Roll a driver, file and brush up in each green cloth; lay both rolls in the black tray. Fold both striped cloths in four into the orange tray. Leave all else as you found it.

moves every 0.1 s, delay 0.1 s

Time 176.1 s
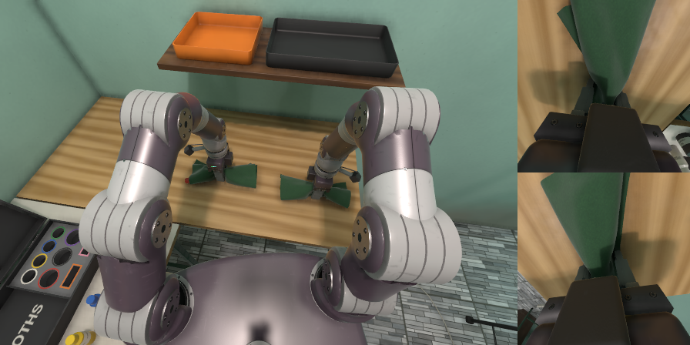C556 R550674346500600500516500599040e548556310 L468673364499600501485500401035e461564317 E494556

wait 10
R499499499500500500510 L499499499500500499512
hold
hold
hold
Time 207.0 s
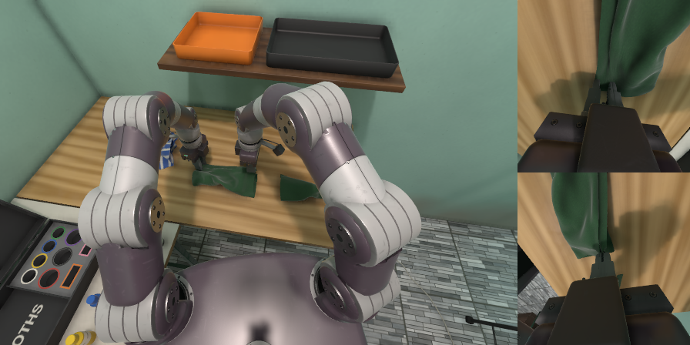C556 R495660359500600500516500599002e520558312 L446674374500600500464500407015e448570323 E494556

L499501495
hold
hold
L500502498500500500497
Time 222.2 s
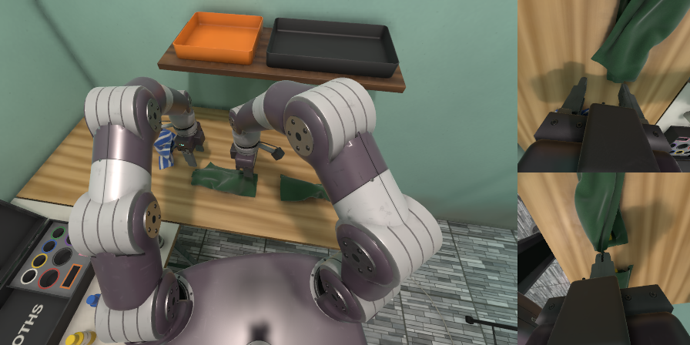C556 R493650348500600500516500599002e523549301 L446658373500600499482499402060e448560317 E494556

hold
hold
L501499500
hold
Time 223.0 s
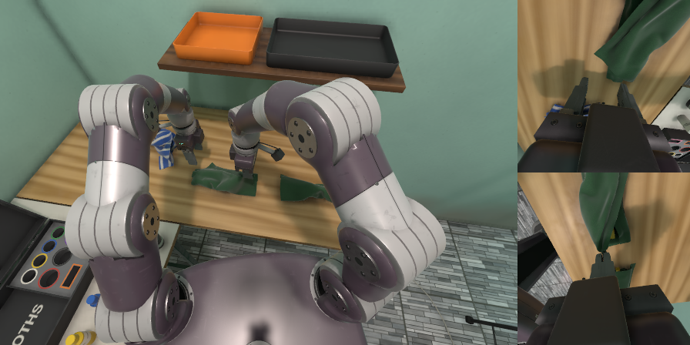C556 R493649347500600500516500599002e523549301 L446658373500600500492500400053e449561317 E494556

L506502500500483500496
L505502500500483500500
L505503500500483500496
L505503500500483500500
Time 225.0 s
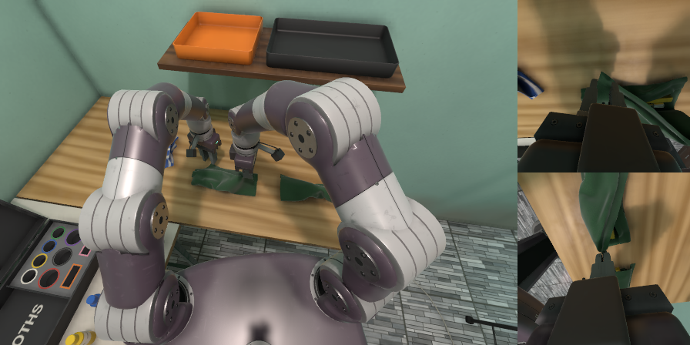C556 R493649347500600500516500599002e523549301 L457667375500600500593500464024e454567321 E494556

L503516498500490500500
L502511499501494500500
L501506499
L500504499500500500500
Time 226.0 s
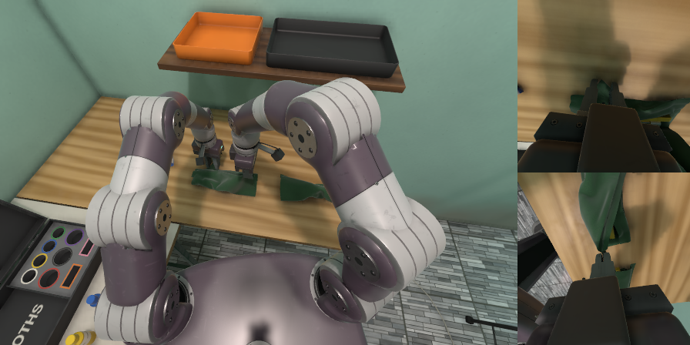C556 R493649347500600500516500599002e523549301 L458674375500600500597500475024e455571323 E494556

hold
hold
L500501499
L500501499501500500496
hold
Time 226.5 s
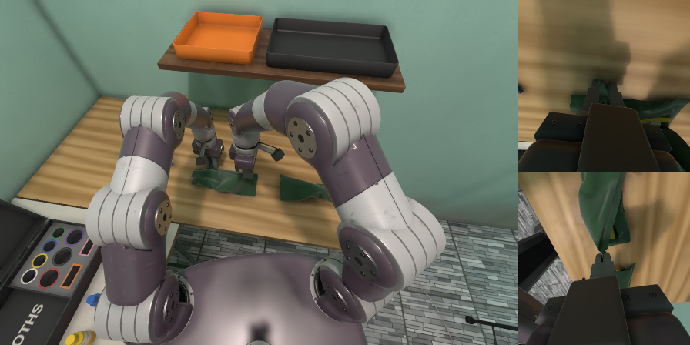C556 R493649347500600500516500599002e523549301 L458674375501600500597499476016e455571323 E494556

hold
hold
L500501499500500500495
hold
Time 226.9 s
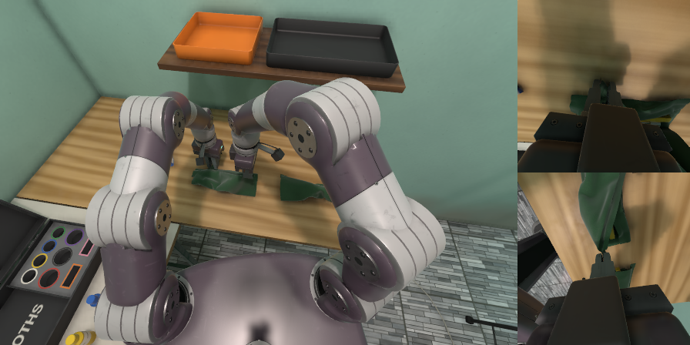C556 R493649347500600500516500599002e523549301 L458674375501600500597499476011e455571323 E494556

hold
hold
L500501499500500500496
hold
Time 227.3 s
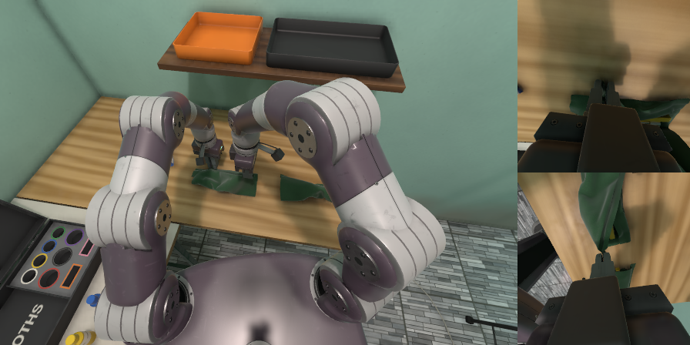C556 R493650347500600500516500599002e523549301 L458674375501600500597499476005e455571323 E494556

L500501499500501500503
hold
L499501500500500501497
hold
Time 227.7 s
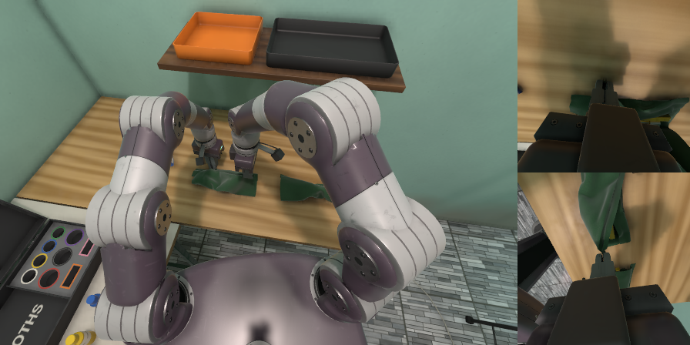C556 R493649347500600500516500599002e523549301 L458674375501600500597499476005e455571323 E494556

hold
L500501499
hold
L500501499501500500497
hold
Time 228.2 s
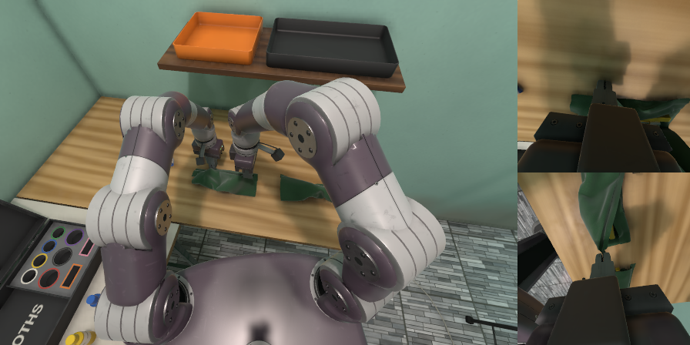C556 R493650347500600500516500599002e523549301 L458674375500600500597499476002e455571323 E494556

hold
hold
hold
L498496498
L496490497
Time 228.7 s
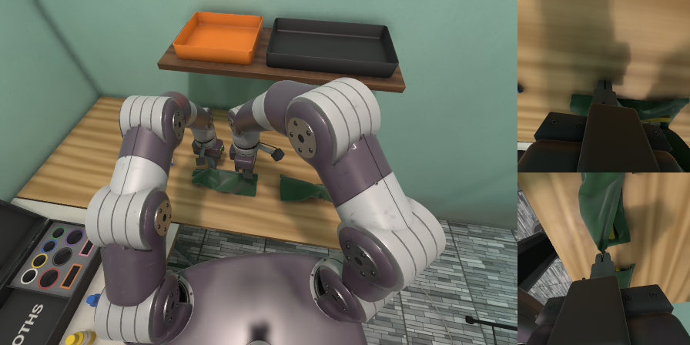C556 R493650347500600500516500599002e523549301 L458674375501600500597499476002e455570323 E494556

L495487497
L495486496500502500500
L494487495500507500500
L493488493500513500500
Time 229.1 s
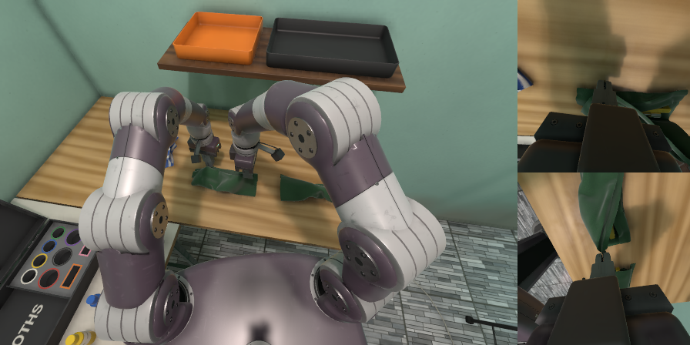C556 R493649347500600500516500599002e523549301 L455668373501600501596500471002e453566320 E494556

L492489492499515500500
L492488492499516500500
L492489492500516500500
L492488493500516500500
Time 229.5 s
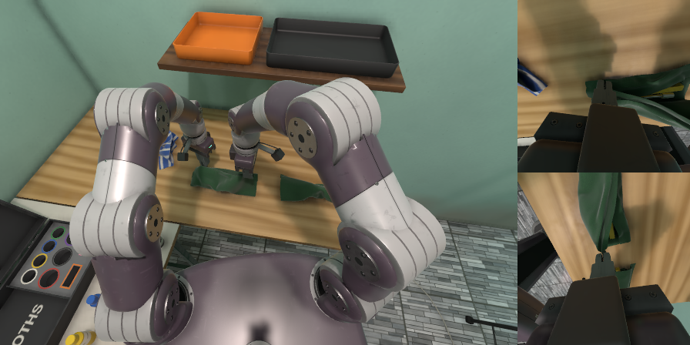C556 R493649347500600500516500599002e523549301 L452664370501600500586499449002e451561317 E494556

R500500498 L492489492500516500500
R500500497 L492489493500515500500
R501500496 L492488492500515500500
R501500496 L492488492500516500500
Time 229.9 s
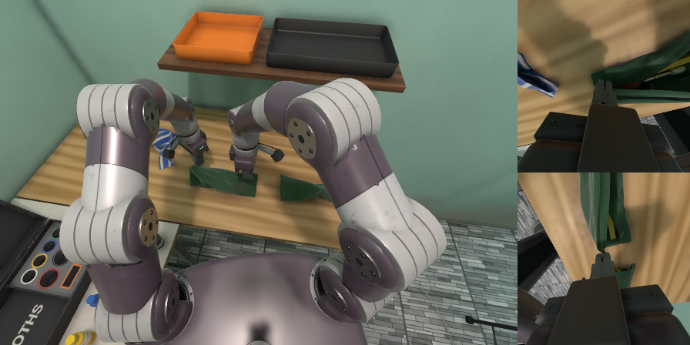C556 R493650346500600500516500599002e523549300 L448659367501600500571499430002e449557313 E494556

R501500496 L493490490500517501500
R501501496 L493491487500517501500
R501501496 L493492486500517500500
R502500496 L492492487500517500500
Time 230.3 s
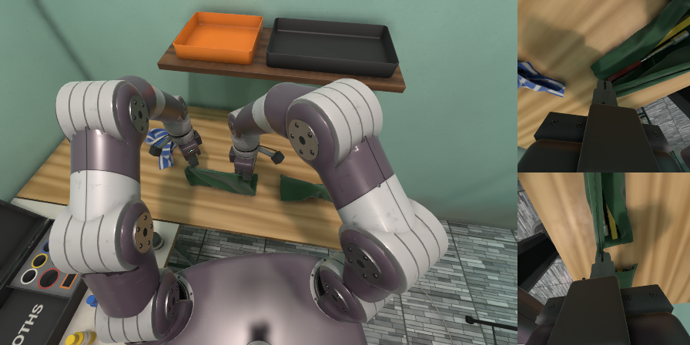C556 R492650345499600500516500599002e523549300 L445655362501600500551499414002e448553309 E494556

R502500497 L492491487500517501500
L492491487500517501500
L491491487501517501500
L491492488501516501500
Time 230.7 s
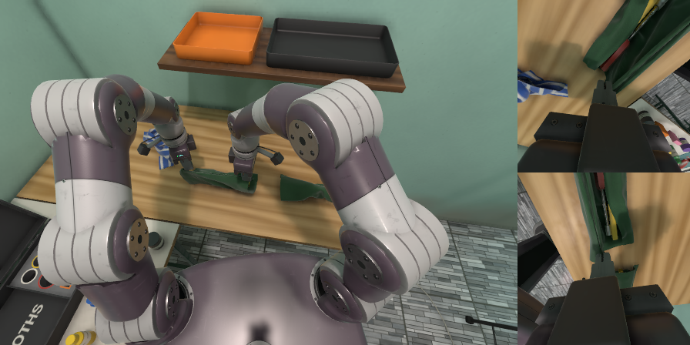C556 R492650345498600500516500599002e523549300 L443651356502600500528500404002e447549303 E494556

L493495492500511502500
hold
hold
hold
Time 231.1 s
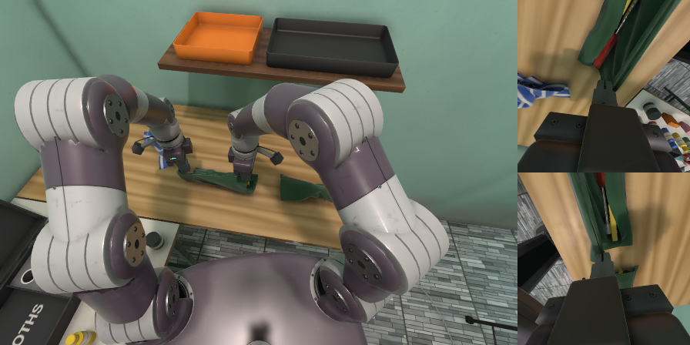C556 R491650345498600501516500599002e523549300 L442650354502600500519499402002e446548302 E494556

R503502496 L499500497
R500503493 L503501492
R500504489 L502503489501504502500
R500506485 L499505487500507501500
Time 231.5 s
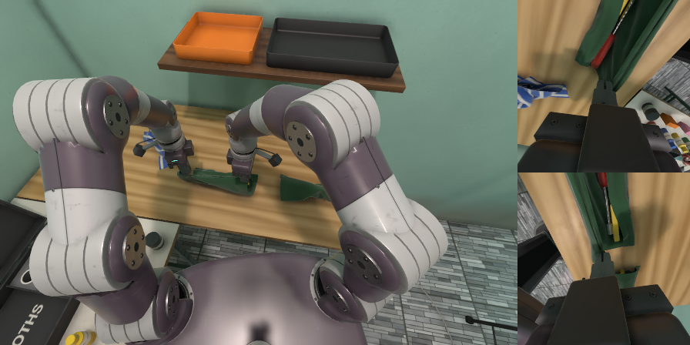C556 R491651343499600500516500599002e522549299 L443651351501600500517500401002e447547300 E494556

R500507484 L498505486500508500500
R499507484 L498506486500508500500
R499506484 L498506486500507501500
R500506485 L498506487500507501500
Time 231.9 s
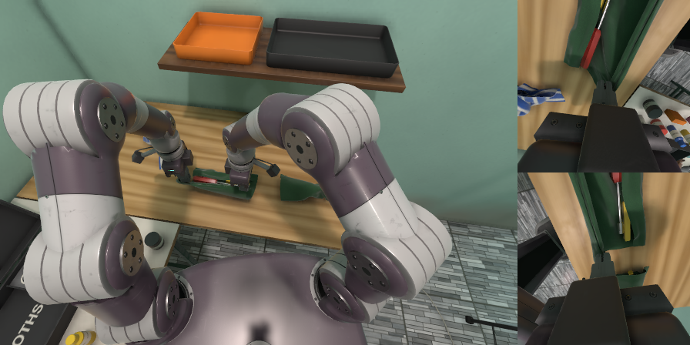C556 R490654336499600500516500599002e521549297 L442654346501600500505500400002e447546298 E494556

R501503490 L498503491
L499500497
R502500498
hold
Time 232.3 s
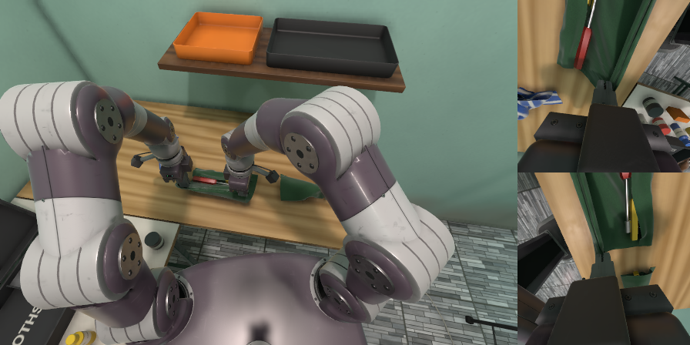C556 R489655334499600500516500599002e521549296 L442655344501600500502500400002e447546297 E494556

hold
R503492504 L500491505
R504483510 L501484510
R505480513 L502481513
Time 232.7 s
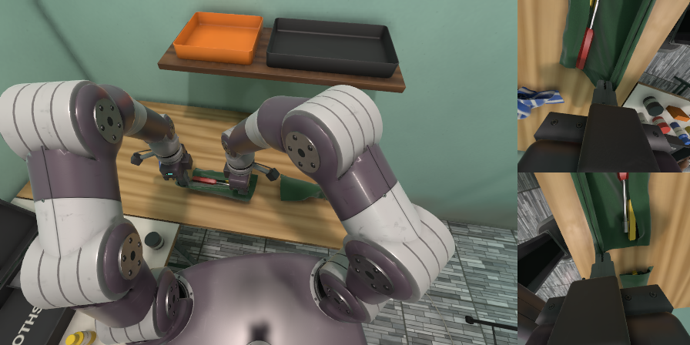C556 R490652337499600500516500599002e522548296 L442652346501600500502500400002e447545297 E494556

R504481514 L502481513
R504484515 L501484515
R505487516 L501488516
R505489516 L501490517
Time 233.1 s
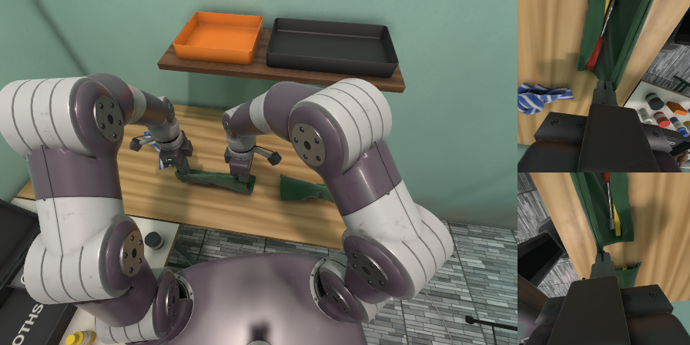C556 R490645343499600500516500599002e524547298 L443646352501600500502500400002e448545298 E494556

R506490517 L502491518
R506495519 L502495519
R506501521 L503501521
R506504522 L503503523
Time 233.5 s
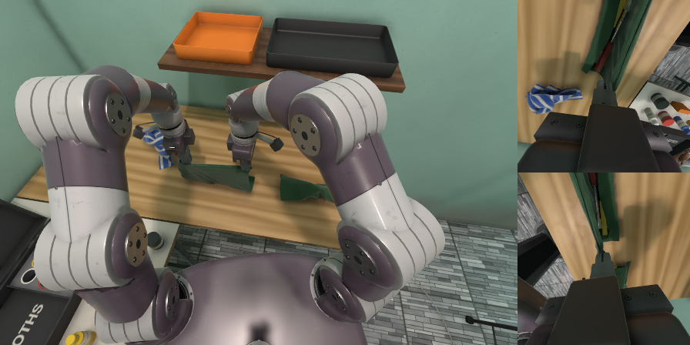C556 R492643352499600499516501599002e523548302 L445644361501600499502499400002e448548303 E494556

R507505522 L503504522
R506507520 L502507521
R506510519 L502510519
R506512519 L502512519
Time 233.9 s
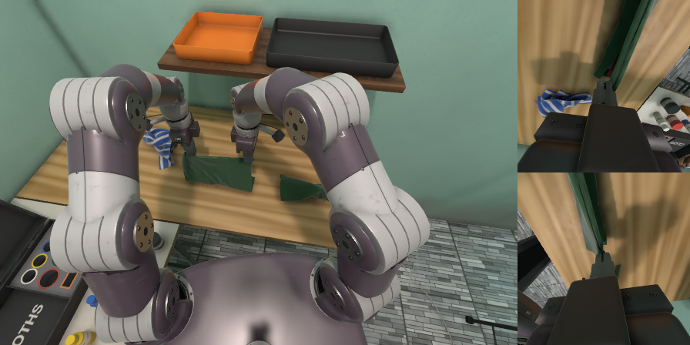C556 R493646361499600499516501599002e522553309 L446647370501600499502499400002e449554311 E494556

R506511518 L502511518
R505506511 L501506511
L500501503
hold
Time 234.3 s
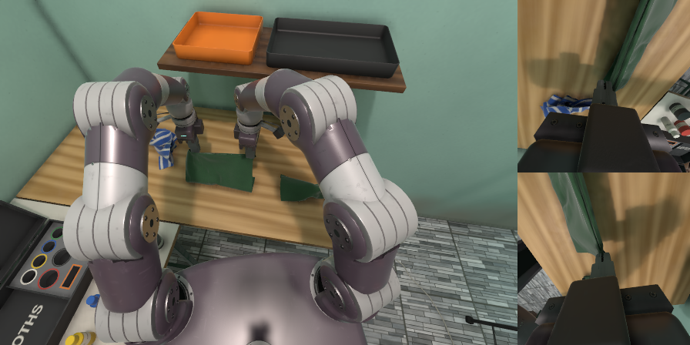C556 R494650366499600500516501599002e522556313 L447650374501600500502500400002e449558314 E494556

R502500498
hold
hold
hold
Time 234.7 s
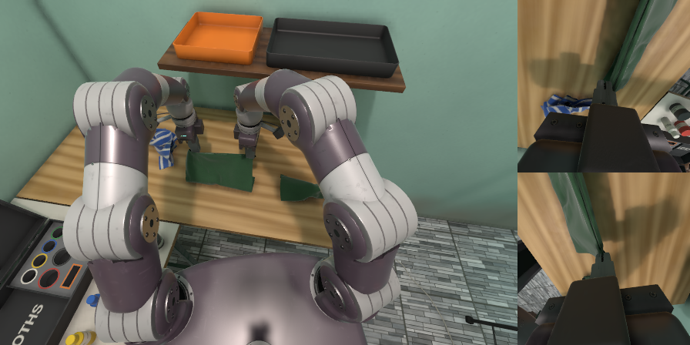C556 R494650366499600500516500599002e522556313 L447650374501600500502500400002e449558315 E494556

R503501504504500498500 L499501504504500500500
R503502509508500498500 L500502509508500500500
R502503510509500498500 L500502511510500500500
R501504510509500498500 L500503510509500499500
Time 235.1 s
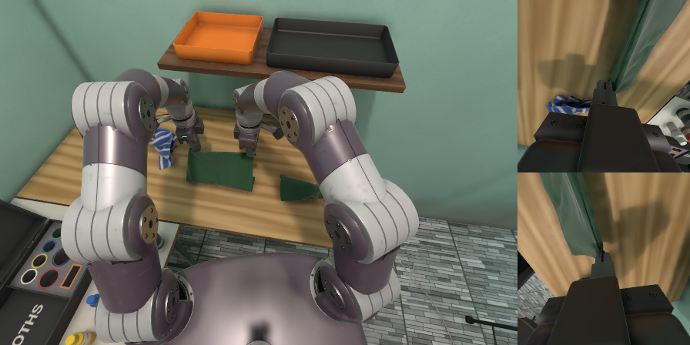C556 R494651370501600509516491598002e521556312 L447651378502600509502509400002e449557314 E494556

R502509511 L500509511506500499500
R503515511502501499500 L500515511
R504519512 L501518512
R504519511 L501518511
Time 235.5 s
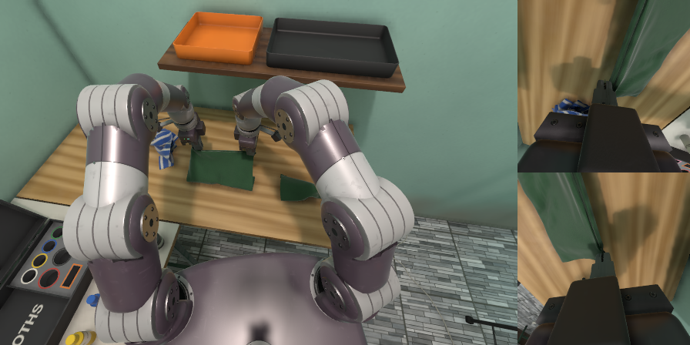C556 R495657375502599513517487598002e520560316 L448657383504599513502513401002e448562317 E494556

R503517508 L501516508
R503517505 L500516505
R503517503 L500516504
R503517503 L500516504
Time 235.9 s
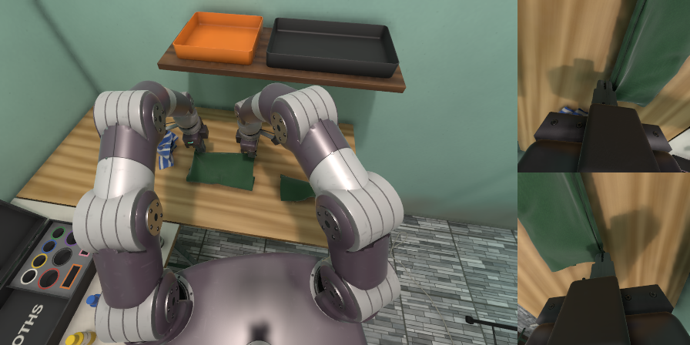C556 R495665378501599513516486598002e519566320 L448665386504599514502514401002e449567321 E494556

R502515502 L500514502
R502513500 L500512500
R502511498 L500511499500500501500
R502511498 L500510499
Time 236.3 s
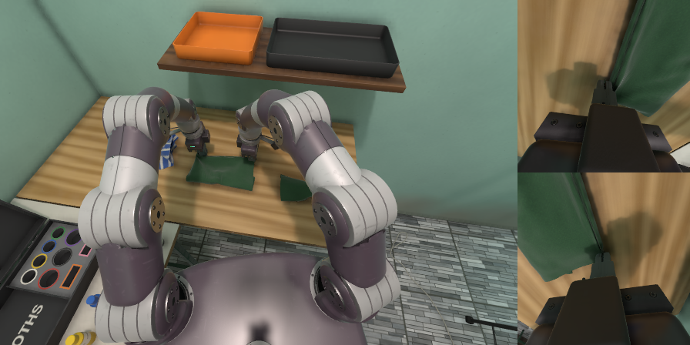C556 R495671378501599514516486598002e518569322 L448671386503599513501513401002e449571323 E494556

R502507499 L499506499
hold
hold
hold
R503501500 L500500501
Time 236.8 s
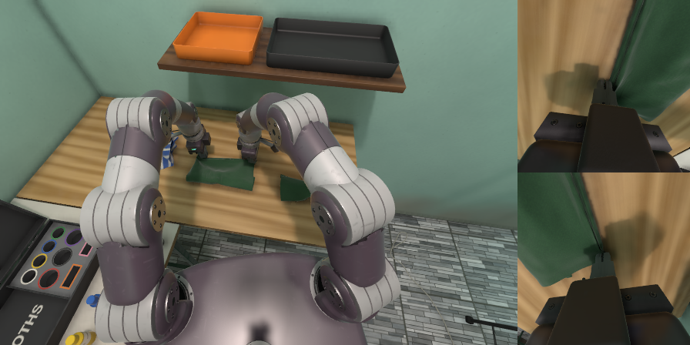C556 R495673378501599514516486598002e518570323 L448672386503599513501513401002e449572324 E494556

R503502501500500499510 L500502502500500501510
R502502501500500499507 L500502502500500501507
R501500500500500500509 L501500501501500500504
R501499500
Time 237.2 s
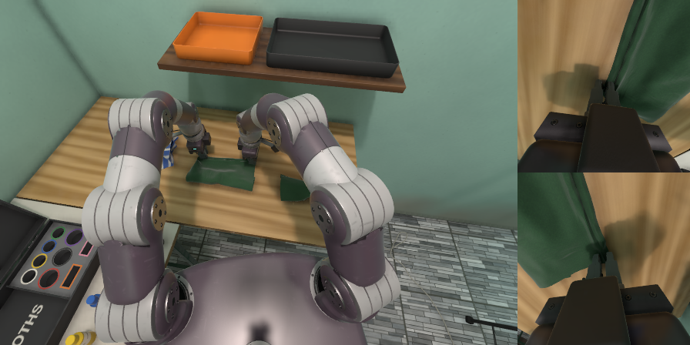C556 R495674379502599514516486598008e518571323 L448673387503599513501513401009e449573324 E494556

R501498500500500500512 L500497500500500500506
R501492502 L501492502
R500485502500500500509 L501486502499500500509
R497483498497500501500 L502483498497504501500
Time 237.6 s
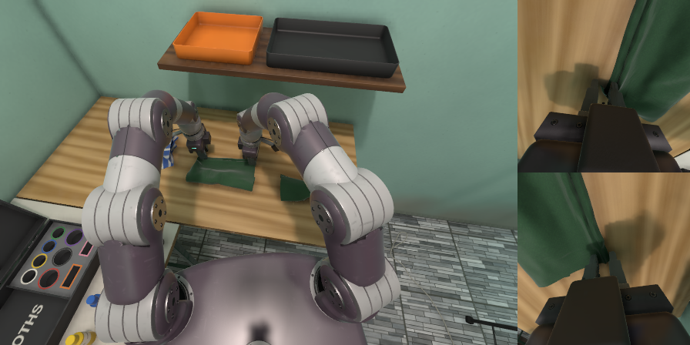C556 R496671380502599513516487598031e518570323 L448671387503599513501513401031e449572324 E494556

R494483493493500501509 L502484492493509502509
R494484491491500501500 L502485490491511502500
R494485492491499502500 L502486490492511502500
R496490495 L501490494495507502500
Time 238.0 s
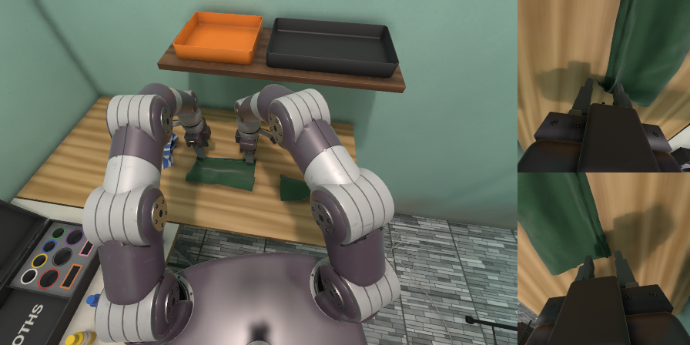C556 R493664377501600503516497599040e518568323 L449664385501600503488503401040e450570324 E494556

R499496497498500500500
hold
hold
hold
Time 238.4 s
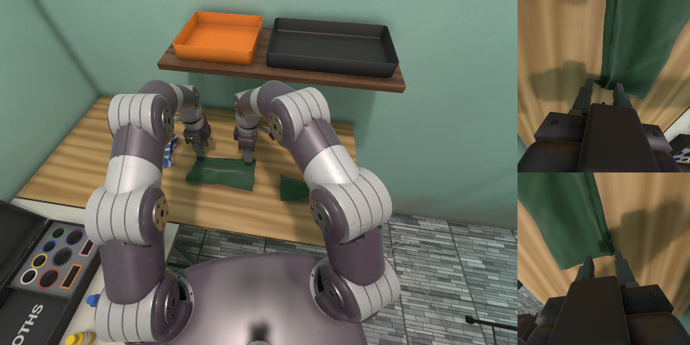C556 R493663377500600500516500599040e518568323 L449663384500600500484500401040e450570324 E494556

hold
R501500499
hold
R501500500
hold
R501499499
